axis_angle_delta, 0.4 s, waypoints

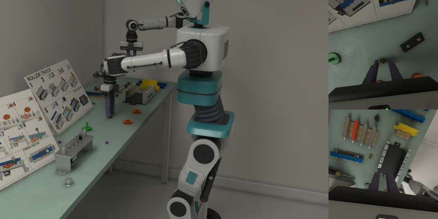R 514 -310 184, 0 0 -100, -98 -22 0, 20. L 499 35 26, 0 0 -100, 0 -100 0, 36. Base. Camera -265 1754 719, 25 -91 -33, -96 -28 4

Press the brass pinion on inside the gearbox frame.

left position: 0.0 0.0 -0.3; rotation: 0.03 -0.99 -0.12 0.1; gripper: 0.0
base: 0.0 0.0 0.0
